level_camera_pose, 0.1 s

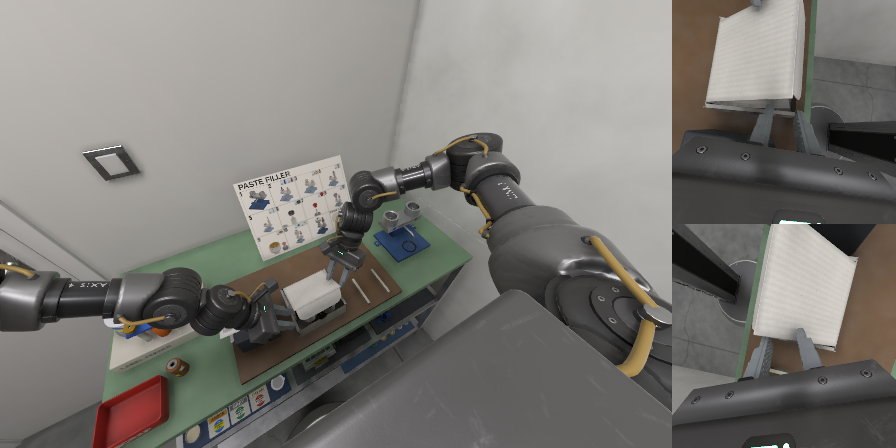R -1 588 352, -25 91 -34, -81 0 59, 34. L -125 604 243, 54 81 24, 40 0 -91, 28. Base. Camera 710, 0 71 71, 100 0 0
R500647338475591466419500559034 L469651311554581524540500409028 B500500500

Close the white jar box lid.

R501649337475591466419500559033 L471652306554580527545500411028
